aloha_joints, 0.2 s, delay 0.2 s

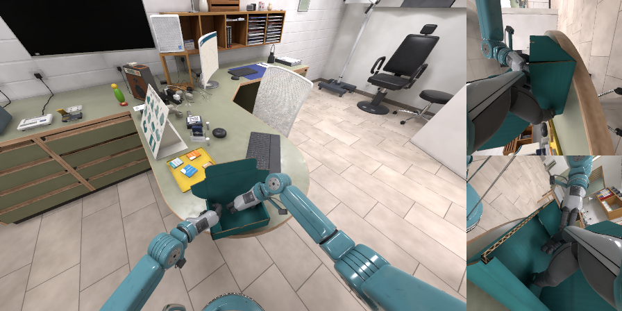R joints 32 12 -37 81 59 -71 -83, 457 -27 768, 26 11 -96, -28 96 3, 55, tips 14 11 124, 20 80 125, 4 84 125. L joints -7 16 -25 111 17 -26 -64, 435 98 789, 76 10 -64, -28 94 -19, 24, tips 16 -30 124, 21 -70 125, 5 -68 125. Torso joints 317. Base. Camera 144 1 1376, 72 1 -70, 1 -100 0
[-0.115, 0.276, -0.430, 1.932, 0.301, -0.445, -1.117, 0.25, 0.016, -0.030, 0.124, 0.021, -0.070, 0.125, 0.005, -0.068, 0.125, 0.559, 0.212, -0.638, 1.416, 1.025, -1.241, -1.451, 0.57, 0.014, 0.011, 0.124, 0.020, 0.080, 0.125, 0.004, 0.084, 0.125, 0.317, 0.000, 0.000, 0.000]

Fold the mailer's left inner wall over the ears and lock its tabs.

[-0.019, 0.223, -0.473, 1.927, 0.178, -0.761, -1.034, 0.27, 0.015, -0.029, 0.124, 0.021, -0.073, 0.125, 0.004, -0.065, 0.125, 0.557, 0.206, -0.636, 1.371, 1.044, -1.229, -1.493, 0.61, 0.015, 0.010, 0.124, 0.022, 0.084, 0.125, 0.004, 0.083, 0.125, 0.316, 0.000, 0.000, 0.000]
